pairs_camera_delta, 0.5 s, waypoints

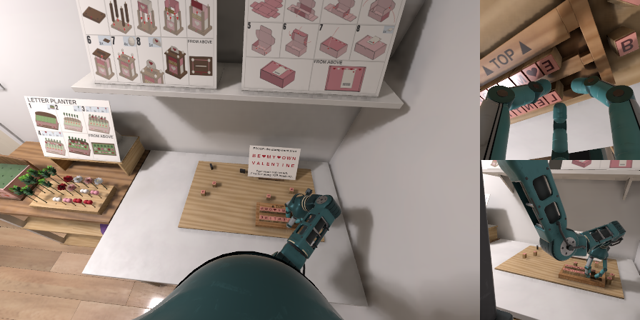R 229 266 807, -13 69 72, 42 69 -58, 30, tips 0 -22 153, 22 13 152, -20 12 152. Base. Camera 844, 0 -64 -76

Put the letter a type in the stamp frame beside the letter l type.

position x=+69 y=-41 z=-7 rotation rx=-1.7 ry=+21.7 rz=+16.9 grip=+1 thumb thumb_x=+0 thumb_y=+0 thumb_z=+0 index index_x=+0 index_y=+0 index_z=+0 middle middle_x=+0 middle_y=+0 middle_z=+1 | base forward=+0 left=+0 turn_left=+0.0
